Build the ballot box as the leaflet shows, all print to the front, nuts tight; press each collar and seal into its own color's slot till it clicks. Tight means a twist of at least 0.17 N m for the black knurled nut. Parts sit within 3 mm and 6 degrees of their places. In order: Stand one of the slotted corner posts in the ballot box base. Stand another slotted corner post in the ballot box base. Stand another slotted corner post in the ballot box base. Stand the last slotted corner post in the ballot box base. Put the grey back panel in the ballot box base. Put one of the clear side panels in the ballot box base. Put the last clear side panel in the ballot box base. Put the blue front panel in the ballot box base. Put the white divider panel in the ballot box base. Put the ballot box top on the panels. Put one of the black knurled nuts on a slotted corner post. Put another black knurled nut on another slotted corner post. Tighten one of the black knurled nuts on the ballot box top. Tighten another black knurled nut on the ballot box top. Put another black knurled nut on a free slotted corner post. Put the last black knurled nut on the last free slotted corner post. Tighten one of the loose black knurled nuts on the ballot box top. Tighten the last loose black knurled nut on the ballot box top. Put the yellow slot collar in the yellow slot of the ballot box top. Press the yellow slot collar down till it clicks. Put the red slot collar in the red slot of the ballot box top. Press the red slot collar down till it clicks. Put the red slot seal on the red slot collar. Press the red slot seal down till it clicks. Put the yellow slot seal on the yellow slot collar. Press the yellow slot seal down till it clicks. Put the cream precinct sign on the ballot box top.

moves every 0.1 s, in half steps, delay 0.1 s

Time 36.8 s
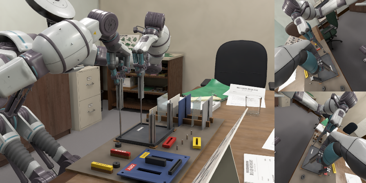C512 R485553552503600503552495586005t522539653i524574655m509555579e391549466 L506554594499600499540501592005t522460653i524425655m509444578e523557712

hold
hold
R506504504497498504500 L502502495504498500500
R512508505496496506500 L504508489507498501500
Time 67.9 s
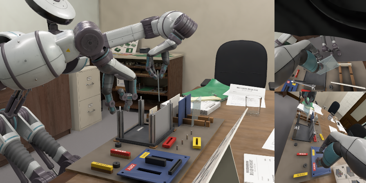C512 R488565494500600500581500559017t522532653i523584655m509554592e365549463 L523558603498600501600502507001t521454653i534434655m509432654e523505705

L465472410499458503500e508504467
L465476410499460503500
L467474409498460501500e507504465
L465474410496458500500e507506465
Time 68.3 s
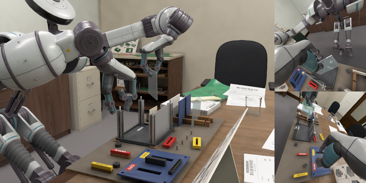C512 R489565494500600500581500559017t522532653i523584655m509554592e365549463 L516552585497600502593502535001t521454653i534434655m509432654e524504696

L463472411496458502500e504496467
L463472411496458502500e498478468
L464474409498458501500e498478459
L464478409498458501500e500490460
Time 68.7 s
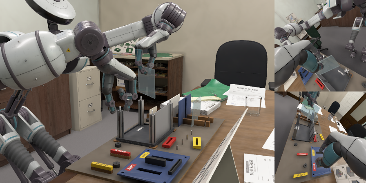C512 R489565494500600500581500559017t522532653i523584655m509554592e365549463 L509547567496600501579503561001t521454653i534434655m509432654e524501688

L464484409496458500500e498484459
L465494410496460500500e493474459
L470514426496462500500e490470467
L480538450497466499500e494482487
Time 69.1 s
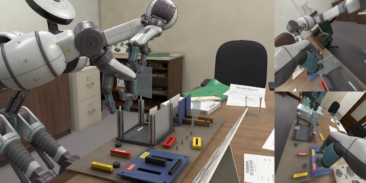C512 R488565494500600500581500559017t522532653i523584655m509554592e365549463 L501544548495600500559503581001t521454653i534434655m509432654e523496679

L491548478497474499500e497492504
L497540495496484500500e500500509
L500524500
L500510500498498501500
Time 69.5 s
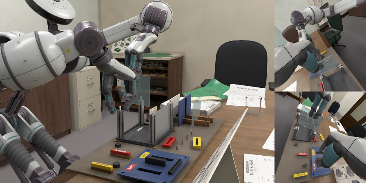C512 R489565494500600500581500559017t522532653i523584655m509554592e365548463 L499552544495600498545504589001t521454653i534434655m509432654e523495679

L500504500
hold
L500502500499500498500
hold
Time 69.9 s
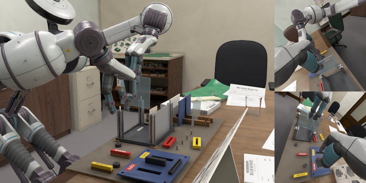C512 R488565494500600500581500559017t522532653i523584655m509554592e365548463 L499553544495600498545505589001t521454653i534434655m509432654e523495679

hold
Lt501495499i499503499
hold
hold
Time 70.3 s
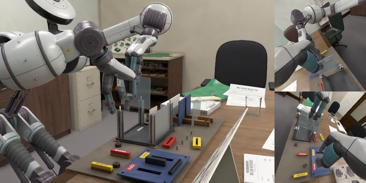C512 R488565494500600500581500559017t522532653i523584655m509554592e365548463 L499553544495600497545505589001t521454653i534434655m509432654e523495679

hold
hold
hold
hold
hold
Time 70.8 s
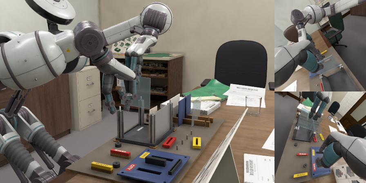C512 R488565494500600500581500559017t522532653i523584655m509554592e365548463 L499553544495600497545505589001t521454653i534434655m509432654e523495679

hold
L500500500500494500500
L499504498499488498500
L499506498
L497508499
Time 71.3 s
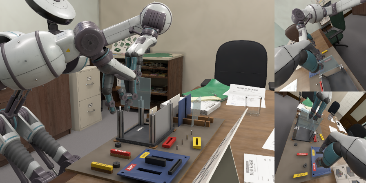C512 R488565494500600500581500559017t522532653i523584655m509554592e365548463 L499553543496600497540504591001t521454653i534434655m509432654e522494680

L500514500
L500518500
L500518500
L500514500e499498498
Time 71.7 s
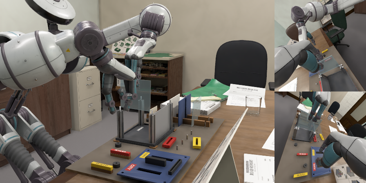C512 R488565494500600500581500559017t522532653i523584655m509554592e365548463 L499556543496600497540505592001t521454653i534434655m509432654e523495680

Le497494499
hold
hold
hold
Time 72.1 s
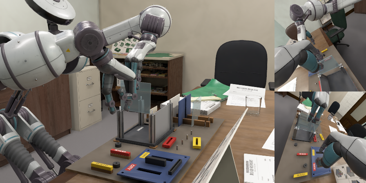C512 R488565494500600500581500559017t522532653i523584655m509554592e365549463 L499558543496600497540504592001t521454653i534434655m509432654e523494680

hold
L500500500499500498500
L499502498
L500504500
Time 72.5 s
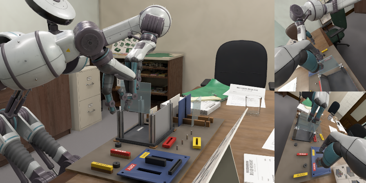C512 R488565494500600500581500559017t522532653i523584655m509554592e365549463 L499558543497600496540505592001t521454653i534434655m509432654e522494680

L500504500
L502504499
L504502498
L504504498
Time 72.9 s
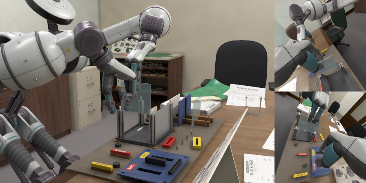C512 R488565494500600500581500559017t522532653i523584655m509554592e365549463 L499559543497600496540505591001t521454653i534434655m509432654e523494680

L502506499
L498508501499500498500
L495506503498500496500
hold
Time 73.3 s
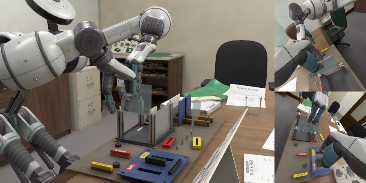C512 R488565494500600500581500559017t522532653i523584655m509554592e365549463 L499560543498600496540505591001t521454653i534434655m509432654e523495680

hold
L500500500
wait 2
L499512503
L497524504
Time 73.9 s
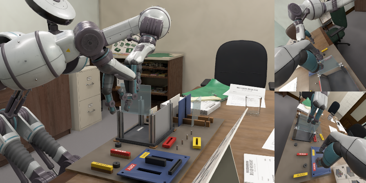C512 R488565494500600500581500559017t522532653i523584655m509554592e365549463 L499560543499600496540505591001t521454653i534434655m509432654e523495680

L499536503
L501542502e504510498
L503550501
L500552500499500498500
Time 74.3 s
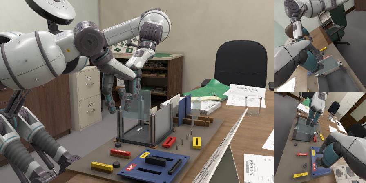C512 R488565494500600500581500559017t522532653i523584655m509554592e365549463 L499568544499600496540505591001t521454653i534434655m509432654e524498680

L500556500
L500556500e506518495
L500554500
L500548500
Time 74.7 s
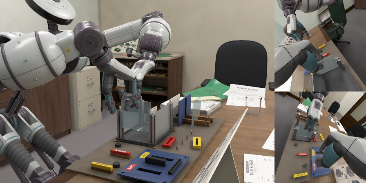C512 R488565494500600500581500559017t522532653i523584655m509554592e365549463 L499578544499600496540504591001t521454653i534434655m509432654e525502679

L498542501
L500536500
L500524500
L500516500e500500496
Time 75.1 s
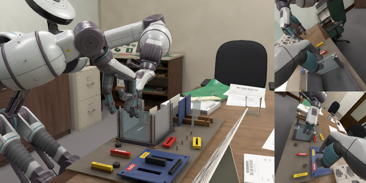C512 R488565494500600500581500559017t522532653i523584655m509554592e365549463 L499587544499600495540505591001t521454653i534434655m509432654e526506677

hold
hold
hold
L500502500
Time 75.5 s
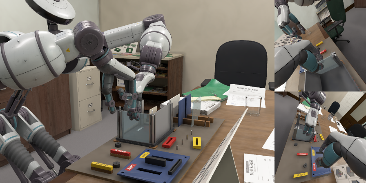C512 R488565494500600500581500559017t522532653i523584655m509554592e365548463 L499589544499600495540505591001t521454653i534434655m509432654e526505677

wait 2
Lt501498500i500501500m500501500
Lt501500500i500501500m500501500
Lt500501500i500499500m500499500
hold
Lt500501500i500498500m500498500
Lt500501500i500498500m500498500
Lt500505500i500495500m500495500
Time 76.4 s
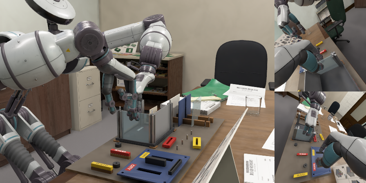C512 R488565494500600500581500559017t522532653i523584655m509554592e365548463 L499589544499600495540505591004t521456653i534432655m509431655e526506677

Lt500506500i500491500m500492500
hold
Lt500502500
Lm500499500
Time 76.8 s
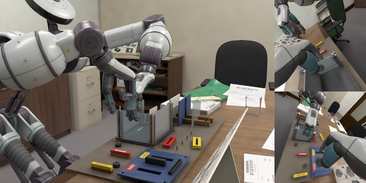C512 R488565494500600500581500559017t522532653i523584655m509554592e365548463 L499589544499600495540505591018t521462653i534424655m509423654e526506677

hold
hold
hold
L500486500
L500470500
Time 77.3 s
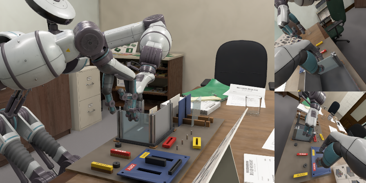C512 R488565494500600500581500559017t522532653i523584655m509554592e365548463 L499589544499600495540505591018t521462653i534423655m509423655e526506677

L500454500500498500500
L502448504500494500500e490470507
L516442514500484500500e484450526
L534444528500474500500
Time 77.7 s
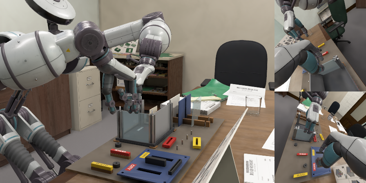C512 R488565494500600500581500559017t522532653i523584655m509554592e365549463 L500578544499600495536504593018t521462653i534423655m509423655e524499680

L552454546502466499500e483460560
L564470558503462501500e489486572
L573484562503460501500e495510580
L575492561500460500500e495518576
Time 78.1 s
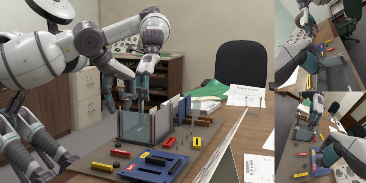C512 R488565494500600500581500559017t522532653i523584655m509554592e365549463 L510571553500600496514504599018t521462653i534423655m509423655e522494690

L573496562502460499500e496526573
L573494562502460499500e492518569
L571496563502460499500e494532565
L574496564502460499500
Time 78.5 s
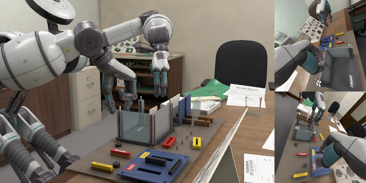C512 R488565494500600500581500559017t522532653i523584655m509554592e365549463 L527570568501600497482503598018t521462653i534423655m509423655e520500709

L574498564503460501500
L575496561502460499500
L573498562502460499500e490522547
L573498562502460499500
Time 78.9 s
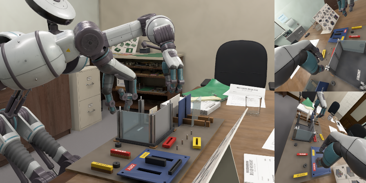C512 R488565494500600500581500559017t522532653i523584655m509554592e365549463 L542569581501600498456502590018t521462653i534423655m509423655e518504719

L574498564501460502500
L574496564502462499500
L573500562502462499500e487502529
L573504562502460499500e487496524
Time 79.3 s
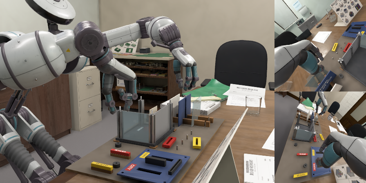C512 R489565494500600500581500559017t522532653i523584655m509554592e365548463 L555569592500600499435501576018t521462653i534423655m509423655e516507726

L571514559503460501500
L565528555503462501500
L545544538502468499500
L526552521500472500500
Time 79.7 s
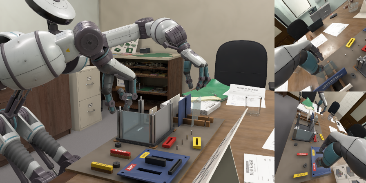C512 R488565494500600500581500559017t522532653i523584655m509554592e365549463 L570574605499600499416500554018t521462653i534423655m509423655e515509730

L508544507502480499500e506504490
L501530502502488499500
L499512498
hold
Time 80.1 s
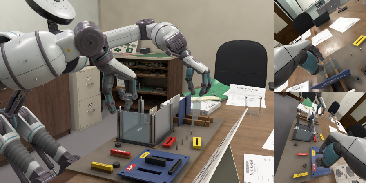C512 R488565494500600500581500559017t522532653i523584655m509554592e365548463 L571581606500600500411500545018t521462653i534423655m509423655e516510729

hold
hold
hold
L500506500
L500512500
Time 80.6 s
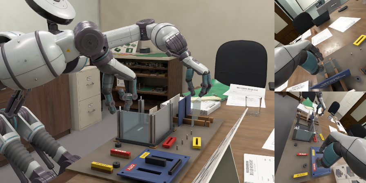C512 R488565494500600500581500559017t522532653i523584655m509554592e365548463 L571581606500600500411500545018t521462653i534423655m509423655e516510729

L500522500
L500528500
L500534500
L500534500
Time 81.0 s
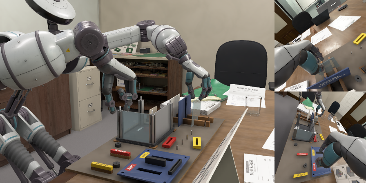C512 R488565494500600500581500559017t522532653i523584655m509554592e365548463 L571586606500600500411500545018t521462653i534423655m509423655e516512728

L500528500
L500520500e501498497
Le501498497
L500502500
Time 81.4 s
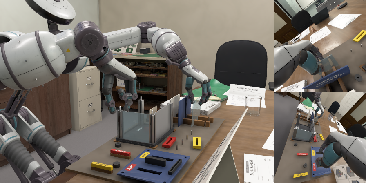C512 R488565494500600500581500559017t522532653i523584655m509554592e365548463 L571591606500600500411500545018t521462653i534423655m509423655e517513728

L501500502500498500500
hold
hold
hold
Lt500496500i500504500m500504500
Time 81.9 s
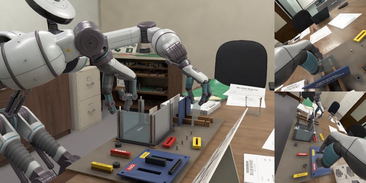C512 R488565494500600500581500559017t522532653i523584655m509554592e365548463 L571591606500600500410500544018t521462653i534423655m509423655e517514728

Lt500494500i500506500m500505500
Lm500505500
Lt500495500i500506500m500505500
Lt500495500i500506500m500505500
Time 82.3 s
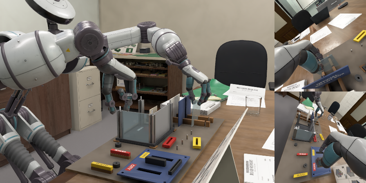C512 R488565494500600500581500559017t522532653i523584655m509554592e365548463 L571591606500600500410500544006t521456653i534429655m509428655e517514728

Lt500495500i500506500m500505500
Lt500497500i500503500m500505500
Lt500497499i499502499m500501499
Lt501493497i499503498m500501498
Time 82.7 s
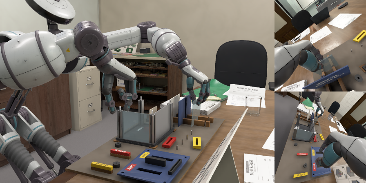C512 R488565494500600500581500559017t522532653i523584655m509554592e365548463 L571591606500600500410500544001t521454654i534433655m509433655e517514728

hold
L500492500t501492498i499505499m500504499
L499476498
L499460498500502500500
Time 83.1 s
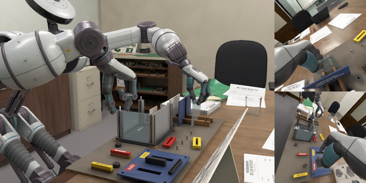C512 R489565494500600500581500559017t522532653i523584655m509554592e365548463 L571589606500600500410500544000t521453653i534433655m509432655e517513728

L498448501
L500440500500510500500e489476510
L500436500500522500500e486474516
L500432500500534500500
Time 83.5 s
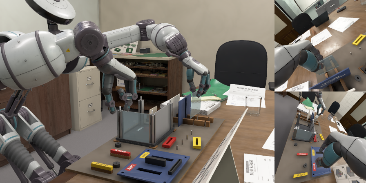C512 R488565494500600500581500559017t522532653i523584655m509554592e365548463 L571579606500600500413500549000t521453654i534434655m510432655e516510729

L501428502500540500500
L498426501498542501500
L497426499498540501500e495510516
L486430494498540501500e499518512
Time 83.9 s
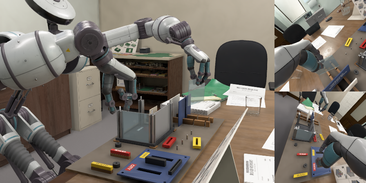C512 R488565494500600500581500559017t522532653i523584655m509554592e365549463 L570563606500600499432501573000t521453654i534434655m510432655e513508734

L470440488498542501500e499510507
L454452483498542501500e499502503
L442462477498540501500e501498497
L437474475499540503500e504500494
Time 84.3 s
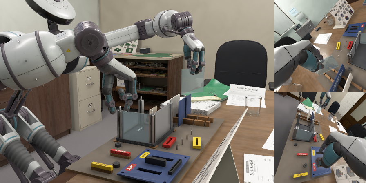C512 R488565494500600500581500559017t522532653i523584655m509554592e365549463 L564553603501600498452502588000t521453654i534434655m510432655e513510734

L434480475499542503500e506504490
L431484474499542503500e507504488
L430486472499542503500e510506484
L430488472499542503500e511504481
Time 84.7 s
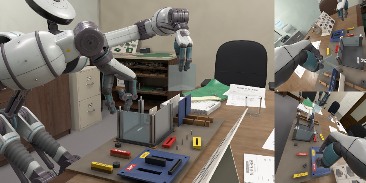C512 R488565494500600500581500559017t522532653i523584655m509554592e365549463 L550549598500600498480502598000t521453654i534434655m510432655e514510733

L430490472499540503500e512504479
L430492472499540503500e513504476
L430494472499542503500e516508470
L430498472500542504500e518508464
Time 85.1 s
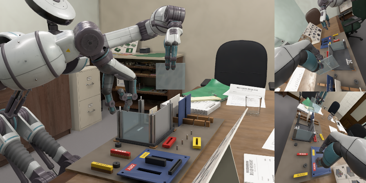C512 R488565494500600500581500559017t522532653i523584655m509554592e365549463 L535546592498600497512503599000t521453654i534434655m510432655e517511727

L431506474500540504500e518510464
L439516476500538504500e517514467
L453526481501534502500
L470532488501524502500
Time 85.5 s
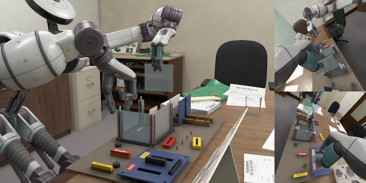C512 R488565494500600500581500559017t522532653i523584655m509554592e365549463 L522549587496600497538504592000t521453654i534434655m510432655e520513721

L486528494501516502500
L496518500
hold
L500502500
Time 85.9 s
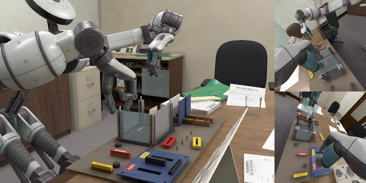C512 R489565494500600500581500559017t522532653i523584655m509554592e365549463 L521553586495600498544504590000t521453654i534434655m510432655e521516719

hold
hold
hold
Lt501493498i500503499
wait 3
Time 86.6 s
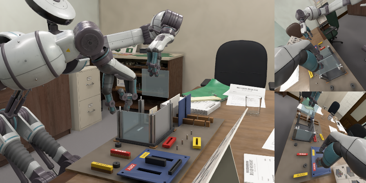C512 R488565494500600500581500559017t522532653i523584655m509554592e365549463 L521553586495600498544504590000t521453654i534433655m510432655e521516719

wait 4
L501500497500498500500
L502502495501494502500
L502506495
L501510497
L500514500
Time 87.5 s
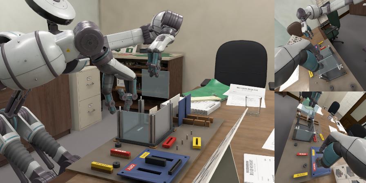C512 R488565494500600500581500559017t522532653i523584655m509554592e365549463 L521554585495600498542504591000t521453654i534433655m510432655e521516718

L500518500
L500516500e500502500
L500514500e499500503
hold
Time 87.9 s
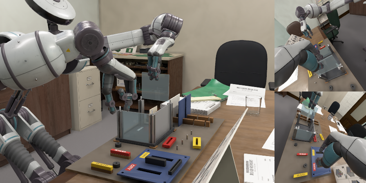C512 R488565494500600500581500559017t522532653i523584655m509554592e365549463 L521557585495600498542504591000t521453654i534433655m510432655e521517719

hold
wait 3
L500500500
L500500500499498498500
hold
